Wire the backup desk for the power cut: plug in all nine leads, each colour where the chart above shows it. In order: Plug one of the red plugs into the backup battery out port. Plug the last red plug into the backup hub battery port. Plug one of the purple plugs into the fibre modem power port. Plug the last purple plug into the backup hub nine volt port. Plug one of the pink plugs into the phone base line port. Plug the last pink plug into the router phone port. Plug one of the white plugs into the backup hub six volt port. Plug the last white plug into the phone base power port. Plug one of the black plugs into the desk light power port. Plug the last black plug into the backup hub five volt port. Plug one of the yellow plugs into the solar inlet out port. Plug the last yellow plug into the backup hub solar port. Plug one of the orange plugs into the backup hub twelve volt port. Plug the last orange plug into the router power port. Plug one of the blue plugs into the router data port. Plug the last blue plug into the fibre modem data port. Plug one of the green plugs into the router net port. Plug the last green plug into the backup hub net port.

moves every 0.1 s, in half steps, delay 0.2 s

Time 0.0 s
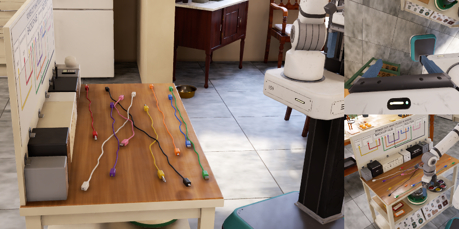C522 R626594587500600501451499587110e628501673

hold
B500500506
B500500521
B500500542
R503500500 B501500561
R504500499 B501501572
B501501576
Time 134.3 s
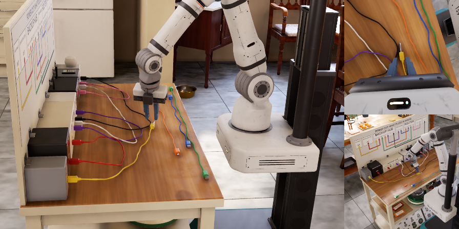C522 R488670657506597526598500479022e546547664

R503540506500490500500
R503542506500492500500
R501532504
R500520503
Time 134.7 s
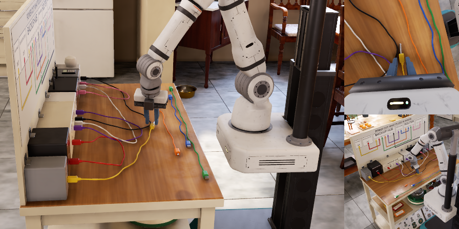C522 R488676658504596526599500485022e543548663

R501508501
hold
hold
hold
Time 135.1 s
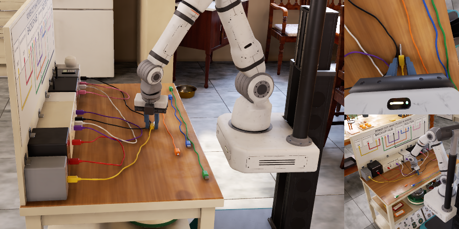C522 R488680658504597526599500485022e540550662

R501502501500500500478
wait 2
R500502500
R500502500
hold
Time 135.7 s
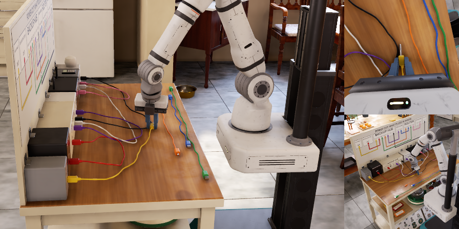C522 R488680659503597526599501486015e540550662

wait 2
R500494500499498499500
R499486496499496499500
R492474488500490500500
R487468479501482501500
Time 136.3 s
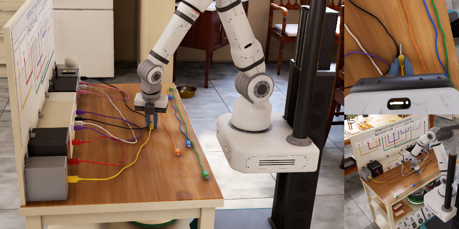C522 R488679659504597525599500487014e540550662

R479464471500472500500
R475466463500464500500
R471468459500462500500
R471468459500462500500
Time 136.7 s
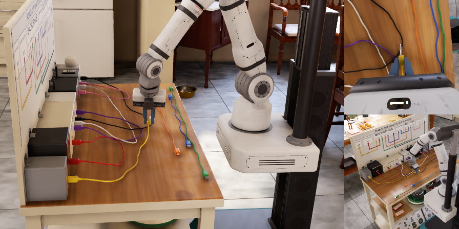C522 R484672654499597526600500502014e544548662

R471470459500462500500
R471476456501462501500
R470486454501462501500
R469494453500462500500
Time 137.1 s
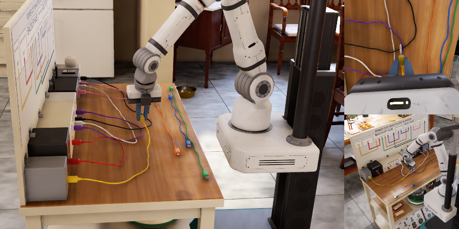C522 R478666645492597525595500530014e546548660

R466498453500462500500
R467498452500462500500
R467498452500462500500
R467498452500462500500
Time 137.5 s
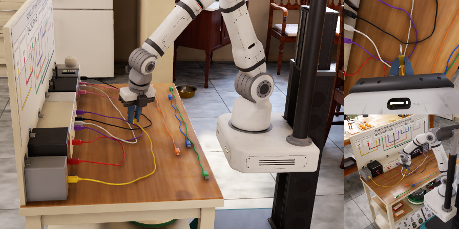C522 R471665635485596523583500555014e544549656

R467500452499462501500
R467500452500462503500
R467498452501462501500
R467498449500462500500
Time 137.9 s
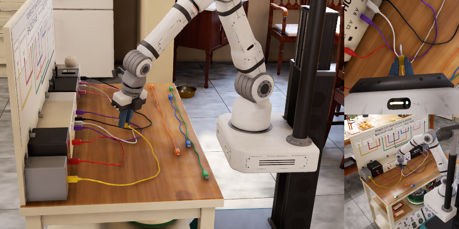C522 R464665625480596517565500576014e541551652

R467498452500462500500
R469498453499462501500
R467498452499462501500
R467498452499460501500
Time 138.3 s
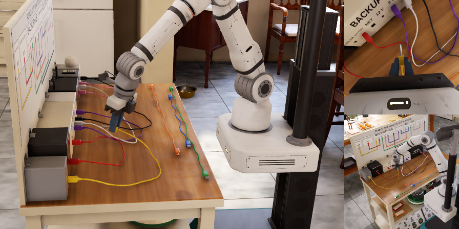C522 R457664614475596512541499591014e537554648

R467500452501460501500
R467500452501462501500
R469504453500464500500
R471508456499468501500
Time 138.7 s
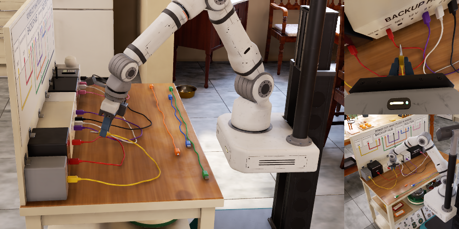C522 R450664604472596504513499599014e533557645

R476520465499474501500
R482530474499480501500
R488530484500488500500
R492520491500492500500
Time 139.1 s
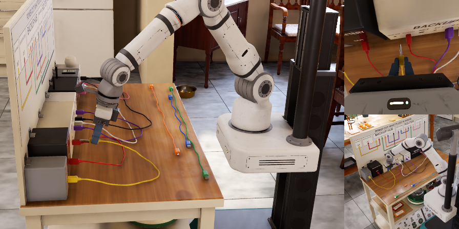C522 R445667595472596498491500600014e528562641

R496508496
hold
hold
hold
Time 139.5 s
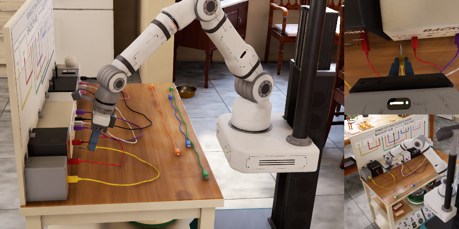C522 R443671594472596496486500599014e525565639

R493500498
R486500496
R482500498
R480500499
R478498496
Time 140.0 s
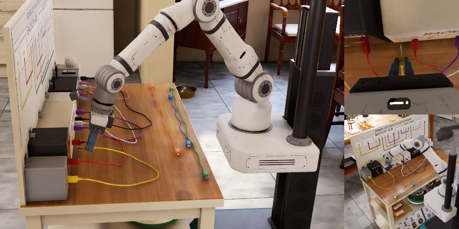C522 R441671593472596496486500599014e524566639

R478500496501500501500
R475500496
R475500496
R469500496
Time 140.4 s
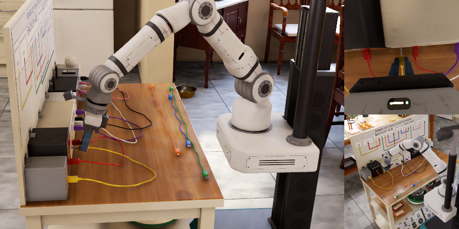C522 R437671593472596497486499599014e521568638

R466500495
R466502495
R466502495
R478502496
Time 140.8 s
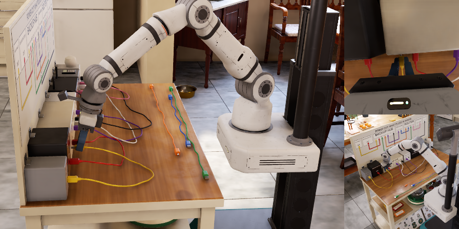C522 R433671592474596497487499599014e519571637

hold
R493500498
R500500500
R503500500
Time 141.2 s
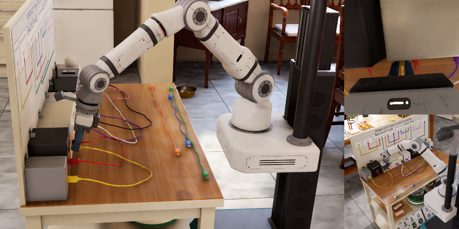C522 R431671592473596497486499599014e517572637

R506500500
R507500502
hold
hold
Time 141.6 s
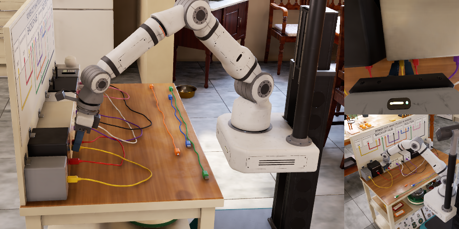C522 R431671592472596497486499599014e518571637

R507500502500500500510
R507500502500500500508
hold
hold
R503492500
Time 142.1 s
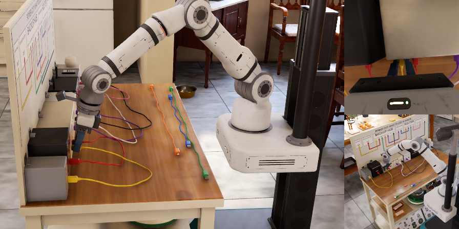C522 R432671592472596497486500599023e518571637

R506476500
R510468499500498500500
R511472498500494500500
R526478496500486500500
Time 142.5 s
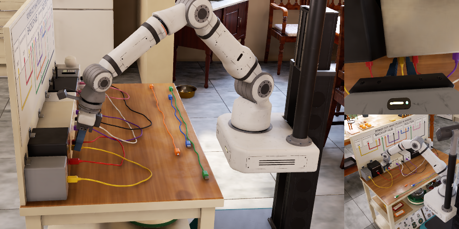C522 R433669592472596497486499599022e519570638

R547474490500476500500
R567474485500468500500
R580480482501464499500
R587490481501462499500
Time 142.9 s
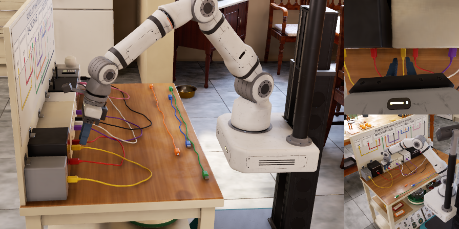C522 R438664591472596494476500597022e524565640

R590496478500460497500
R592500479499460499500
R592500479500462500500
R592498479501462499500
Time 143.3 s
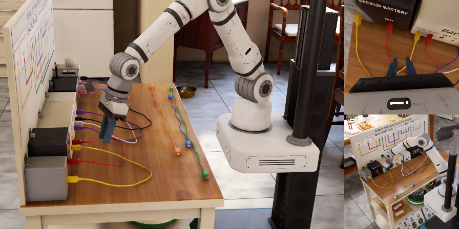C522 R456661587475596487451499587022e535557642

R590500478501462499500
R589500479500462497500
R590500481500460497500
R590500481500460500500
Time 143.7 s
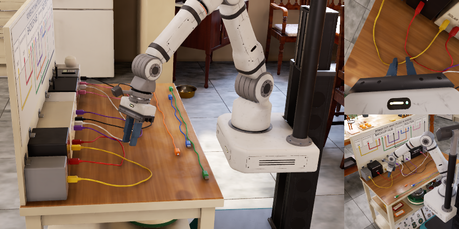C522 R475661582480596481428499570022e545552644

R590500478500462500500
R592498479501462499500
R590498481501460499500
R590500481500460497500
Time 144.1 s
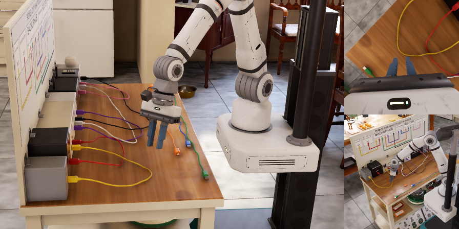C522 R495661578487596476412499547022e553549646

R592500479500462497500
R589504479501462499500
R587510481500464500500
R580522482500466500500
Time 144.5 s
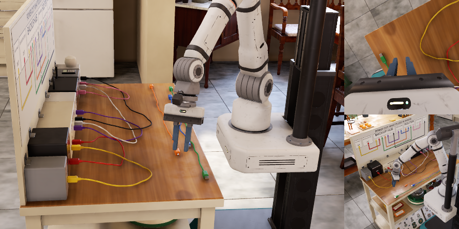C522 R514661574495596474402500519022e560547648

R572534484501470499500
R556538487501476499500
R540532491499484499500
R523518496499490499500
